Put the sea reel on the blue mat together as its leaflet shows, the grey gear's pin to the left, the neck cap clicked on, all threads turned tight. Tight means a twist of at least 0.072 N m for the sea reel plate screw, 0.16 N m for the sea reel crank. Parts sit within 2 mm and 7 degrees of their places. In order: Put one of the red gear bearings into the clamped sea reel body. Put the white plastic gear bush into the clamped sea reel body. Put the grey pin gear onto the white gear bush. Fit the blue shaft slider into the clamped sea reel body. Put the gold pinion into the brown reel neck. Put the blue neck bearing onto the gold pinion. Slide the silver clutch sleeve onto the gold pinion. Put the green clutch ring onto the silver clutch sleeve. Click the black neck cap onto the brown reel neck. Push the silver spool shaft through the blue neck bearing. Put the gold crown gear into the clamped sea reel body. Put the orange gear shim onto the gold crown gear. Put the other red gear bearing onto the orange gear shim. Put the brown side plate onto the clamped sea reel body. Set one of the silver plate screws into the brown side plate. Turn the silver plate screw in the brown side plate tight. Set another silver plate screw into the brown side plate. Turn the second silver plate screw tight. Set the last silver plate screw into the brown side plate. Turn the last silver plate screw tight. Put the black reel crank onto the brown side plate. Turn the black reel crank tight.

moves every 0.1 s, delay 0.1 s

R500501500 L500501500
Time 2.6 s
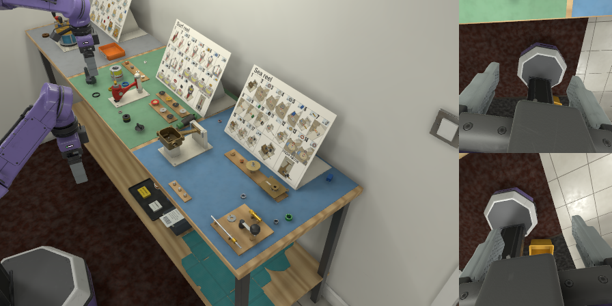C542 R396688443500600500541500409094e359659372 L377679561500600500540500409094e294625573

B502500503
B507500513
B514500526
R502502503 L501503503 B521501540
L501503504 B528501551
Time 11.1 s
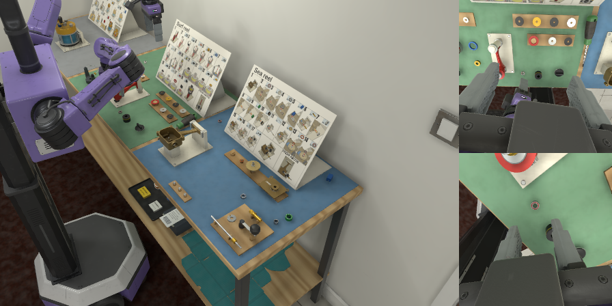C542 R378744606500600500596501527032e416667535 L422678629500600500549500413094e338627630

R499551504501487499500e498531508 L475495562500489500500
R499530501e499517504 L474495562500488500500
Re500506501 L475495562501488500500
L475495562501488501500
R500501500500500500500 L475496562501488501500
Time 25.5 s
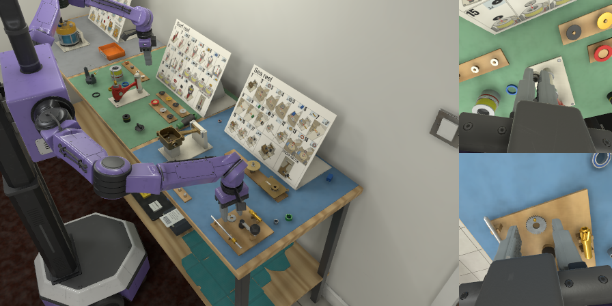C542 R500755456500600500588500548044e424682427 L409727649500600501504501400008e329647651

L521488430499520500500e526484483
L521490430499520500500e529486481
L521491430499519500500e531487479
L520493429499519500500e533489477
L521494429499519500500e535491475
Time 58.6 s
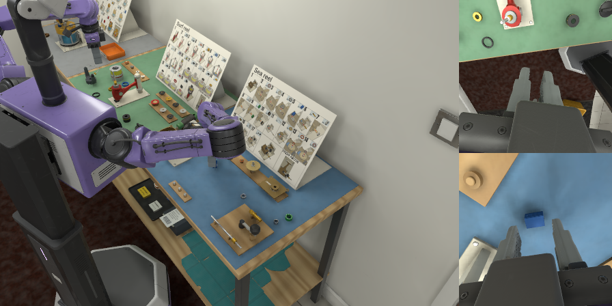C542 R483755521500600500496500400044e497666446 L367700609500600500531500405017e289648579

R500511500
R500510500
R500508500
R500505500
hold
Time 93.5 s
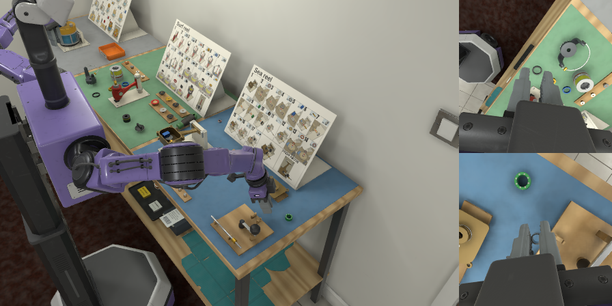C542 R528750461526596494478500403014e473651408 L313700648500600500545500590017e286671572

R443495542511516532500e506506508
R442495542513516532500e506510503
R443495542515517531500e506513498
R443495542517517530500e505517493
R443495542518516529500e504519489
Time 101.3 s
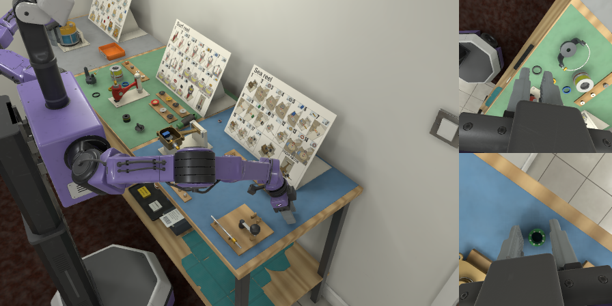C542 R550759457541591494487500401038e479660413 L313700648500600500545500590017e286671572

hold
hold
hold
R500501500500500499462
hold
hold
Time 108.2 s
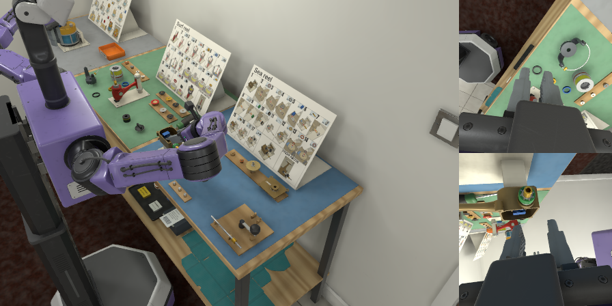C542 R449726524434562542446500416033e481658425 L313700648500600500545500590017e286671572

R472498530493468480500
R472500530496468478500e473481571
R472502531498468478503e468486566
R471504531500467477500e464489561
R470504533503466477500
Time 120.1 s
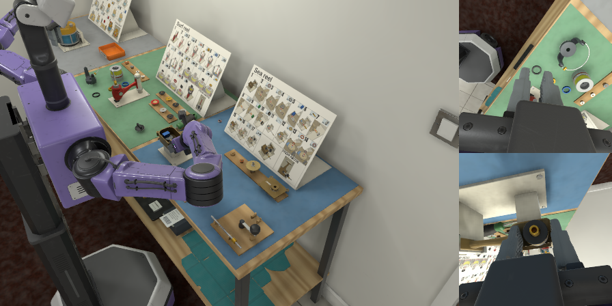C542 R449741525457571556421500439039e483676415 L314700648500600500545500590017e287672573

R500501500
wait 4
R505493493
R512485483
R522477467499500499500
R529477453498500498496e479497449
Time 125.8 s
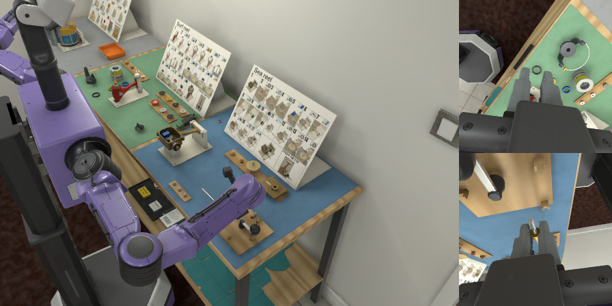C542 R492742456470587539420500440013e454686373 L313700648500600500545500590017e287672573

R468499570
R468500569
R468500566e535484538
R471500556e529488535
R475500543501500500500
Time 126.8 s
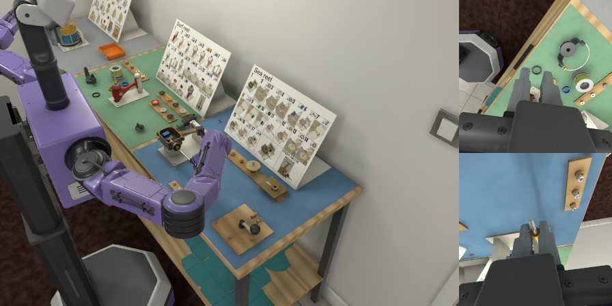C542 R472741495470587540420500439013e473676393 L313700648500600500545500590017e287672573

hold
R499501502
R498501504
R497501505
R497501505
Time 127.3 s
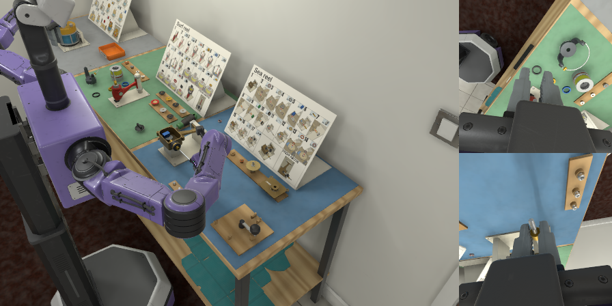C542 R472741496470587540420500440013e473676393 L313700648500600500545500590017e287672573

R497501504
R497501504
R497501504
R497501504
hold
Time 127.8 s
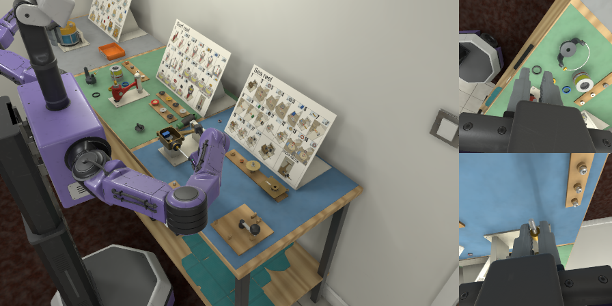C542 R470741498470587540420500439013e474675396 L313700648500600500545500590017e287672573

hold
R499501500
hold
hold
R500501501
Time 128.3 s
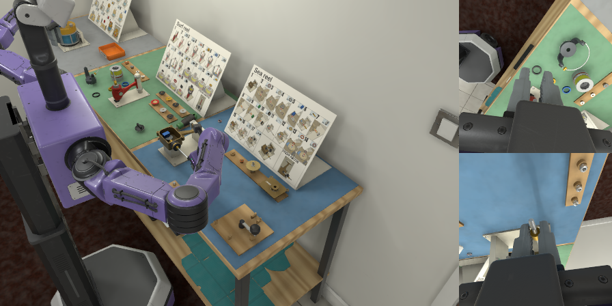C542 R470741499470587540420500440013e474675396 L313700648500600500545500590017e287672573

R497501504
R494501507
R490501512
R488500516
R484500521e509497519
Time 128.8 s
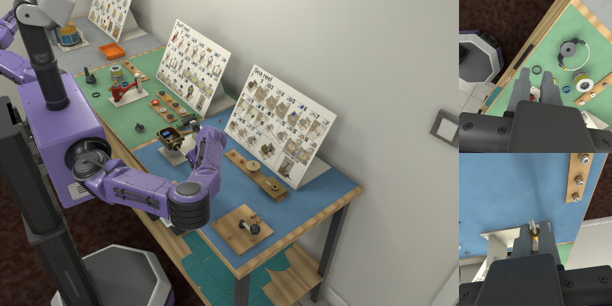C542 R467741502470587540420500440013e476674399 L313700648500600500545500590017e287672573

R482500523e509494520
R481501524e509494524
R482501523e508492524
R485501520e507495521
R488500516e505496516
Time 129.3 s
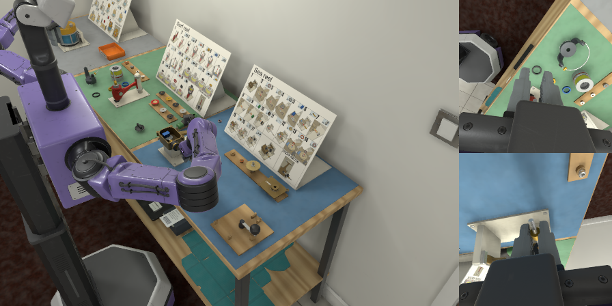C542 R459741513470587539420500440013e480672410 L313700648500600500545500590017e287672573

R492501510
R495501506
R496500505
R496500505
R496501506
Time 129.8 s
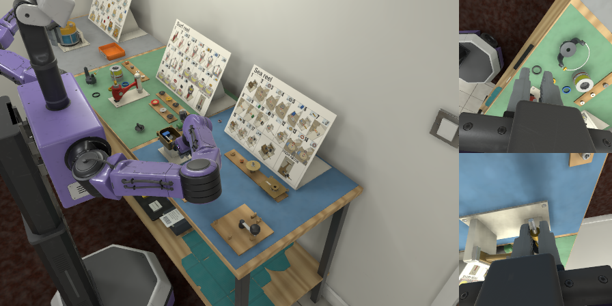C542 R456741516470587540420500440013e482671414 L313700648500600500545500590017e287672573

R496501506
R496501505
R497500504
R498501502
hold
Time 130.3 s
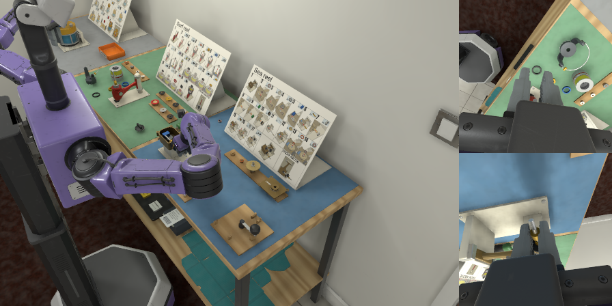C542 R455741518470587540420500439013e482670417 L313700648500600500545500590017e287672573

hold
hold
hold
hold
R500501500500500500510
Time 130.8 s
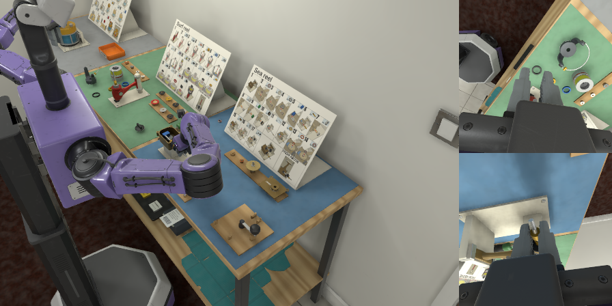C542 R455741518470587540420500440013e482670417 L313700648500600500545500590017e287672573

hold
hold
hold
hold
hold
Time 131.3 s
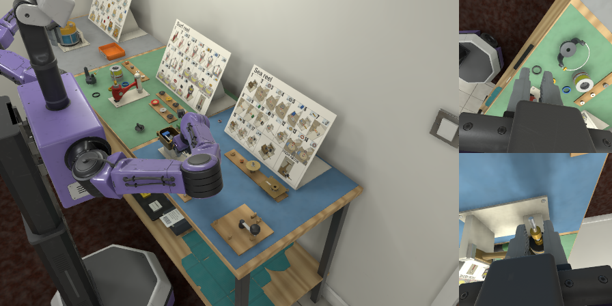C542 R455741519470587540420500439023e482670417 L313700648500600500545500590017e287672573

hold
hold
hold
hold
hold
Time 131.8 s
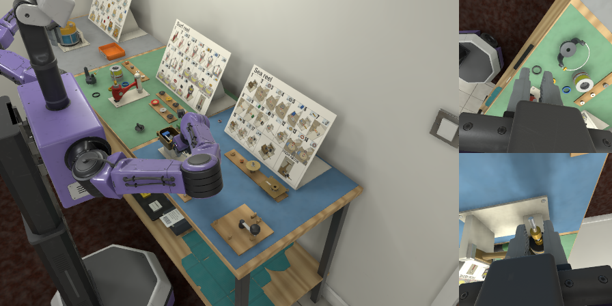C542 R455741518470587540420500439023e482670417 L313700648500600500545500590017e287672573

hold
R501489500
R503476500499499499500
R511461499497494497500e496484498
R522457497494489495500e496482503
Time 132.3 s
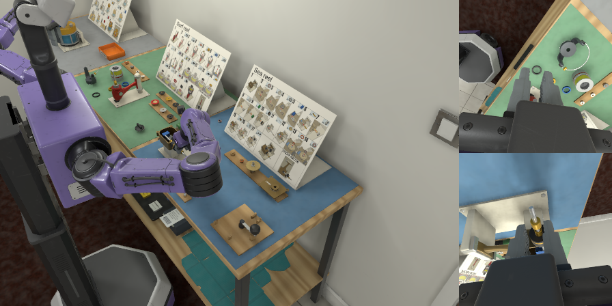C542 R456736518470587539421500439023e482668416 L313700648500600500545500590017e287672573

R539463496492484493500e498486509
R554475494491481491500e500488516
R565490493491479490500e502494521
R571500492491478489500e503497524
R572509492491478488500e504503526
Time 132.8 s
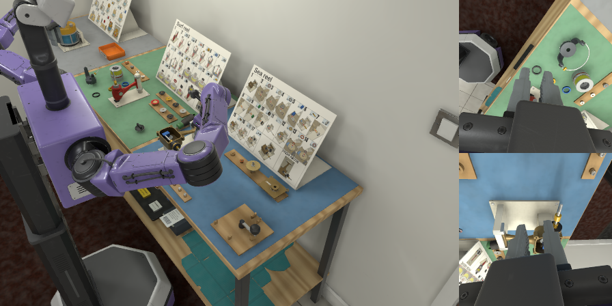C542 R479723516474595519442500419023e481663423 L313700648500600500545500590017e287672573

R572515492492477486500e504505526
R571521492493477485500e505512525
R569527492494477485500
R564535492495479486500
R557541492496480486500
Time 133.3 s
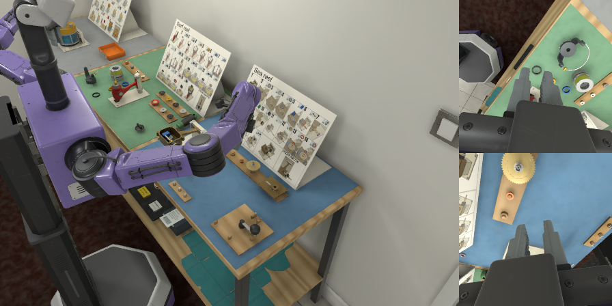C542 R510732513490600503473500404023e484668434 L313700648500600500545500590017e287672573

R540543494498486490500
R523539497499491493500e502519504
R509527499
hold
hold
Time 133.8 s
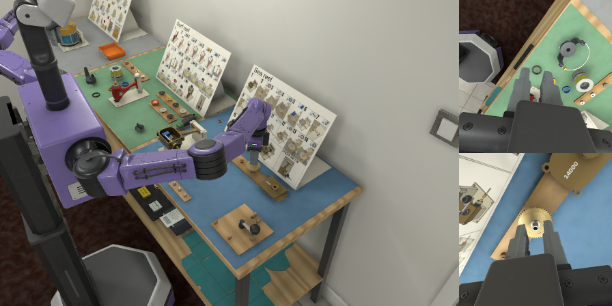C542 R521745511499600500487500401023e485676437 L313700648500600500545500590017e287672573

hold
hold
R500506500
R500509500
R500512500
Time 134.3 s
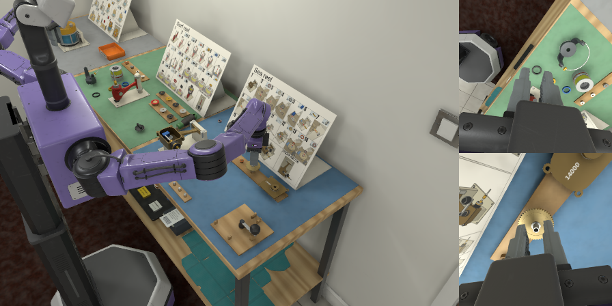C542 R521747511500600500487500401023e485676437 L313700648500600500545500590017e287672573

R500511500
R500509500
hold
R501503500
hold
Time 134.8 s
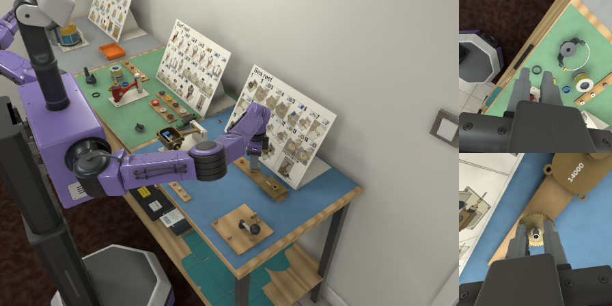C542 R521750511500600500487500401023e485677438 L313700648500600500545500590017e287672573

R500502500500500500477
hold
hold
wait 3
R500491500
R498480501
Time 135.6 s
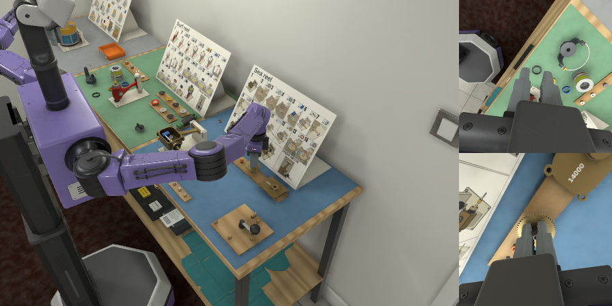C542 R521750511500600500487500401008e485677438 L313700648500600500545500590017e287672573

R487469504e498483494
R473467508e498482495
R457469514e497480497
R447473518e496479501
R440478520
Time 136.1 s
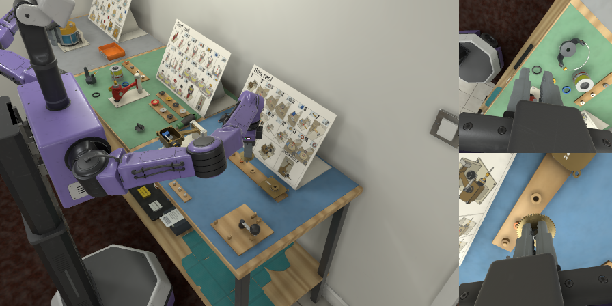C542 R511737515501600500487500401008e484669436 L313700648500600500545500590017e287672573

R437481520
R436483520
R436484520e492479516
R436484521e492483519
R436484521
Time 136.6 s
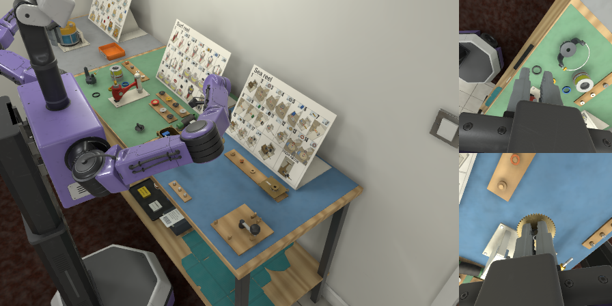C542 R486729523501600500487500401008e481661440 L313700648500600500545500590017e287672573

R436484521
R436486521e485479527
R438491520e485484529
R443497518e485489529
R457508514
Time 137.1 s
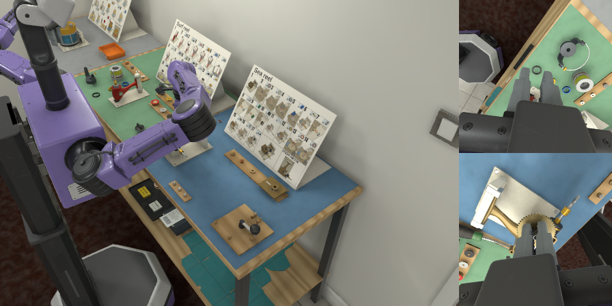C542 R455722533501600500487500401008e474652454 L313700648500600500545500590017e287672573

R473515509
R488514504
R496508501
hold
hold
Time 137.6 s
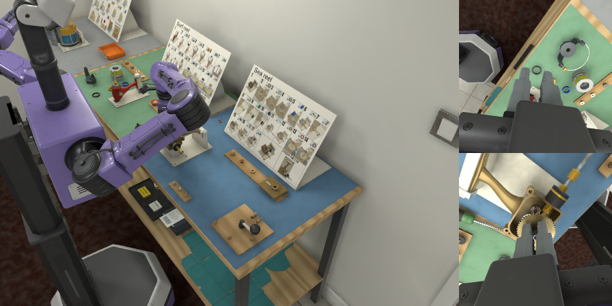C542 R445726536500600500487500401008e472652459 L313700648500600500545500590017e287672573

hold
R501506500
R501512500
R501516500
R501515500e504508501
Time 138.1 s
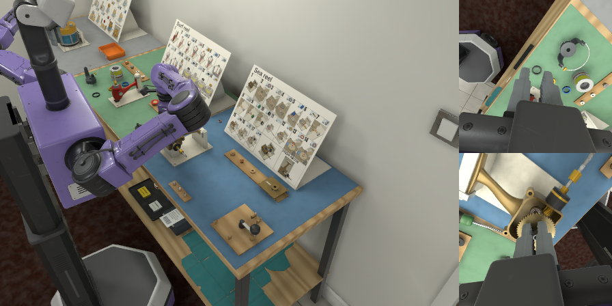C542 R445728536500600500487500401008e473653459 L313700648500600500545500590017e287672573

R501514500
R500513499
R500511499
R500508500
R500506500
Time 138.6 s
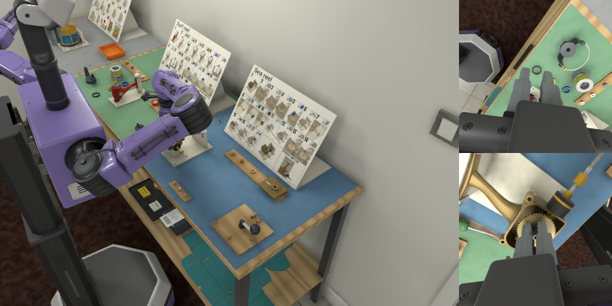C542 R445734536500600500487500401008e474657461 L313700648500600500545500590017e287672573

R500505500
R500505500
R500504500
R500504500
hold
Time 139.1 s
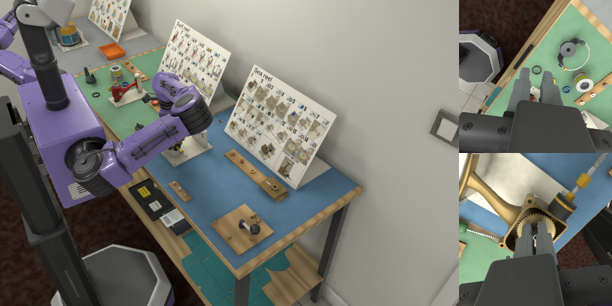C542 R446735536500600500487500401008e474657461 L313700648500600500545500590017e287672573

R500503499
R500503499
hold
hold
hold
R500501500500500500510
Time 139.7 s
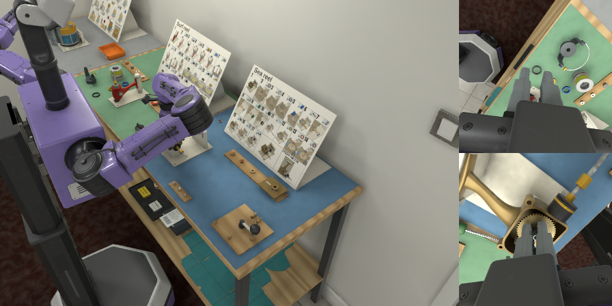C542 R445736536500600500487500401008e474657461 L313700648500600500545500590017e287672573

R500501500500500500509
hold
hold
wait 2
R501491500
R505483499e499492494
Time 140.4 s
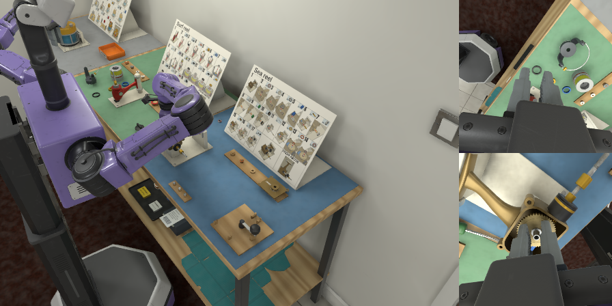C542 R445736536500600500487500401017e474657461 L313700648500600500545500590017e287672573

R517480497e502493488
R532487493500500500505e507499481
R548498490e511506477
R559509488500500500505e514514476
R564516488e514518478
